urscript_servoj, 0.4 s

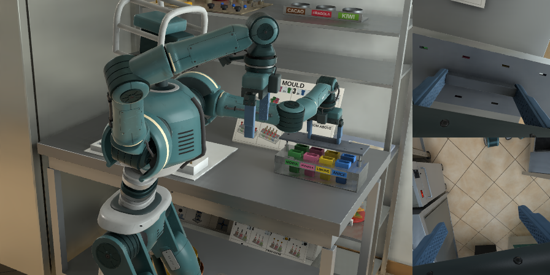R joints -16 141 43 82 -41 108 -153, 387 -294 492, 0 0 -100, 0 100 0, 110. L joints 85 -1 83 83 96 89 0, 432 561 154, 2 13 -99, 99 -17 0, 100. Torso joints 420. Base. Camera 680 -1477 930, -30 88 -36, 94 33 2
servoj([-0.2733, 2.4676, 0.7433, 1.4319, -0.7163, 1.8856, -2.6635]) # right
rq_move(0) # right
servoj([1.4793, -0.0211, 1.4436, 1.4413, 1.6813, 1.5484, -0.0057]) # left
rq_move(24) # left
set_torso([0.420])
set_base([0.000, 0.000, 0.0000])

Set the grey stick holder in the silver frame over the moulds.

servoj([1.4656, -0.0424, 1.4526, 1.4671, 1.6908, 1.5378, -0.0105]) # left
rq_move(58) # left
set_base([0.000, 0.000, 0.0001])
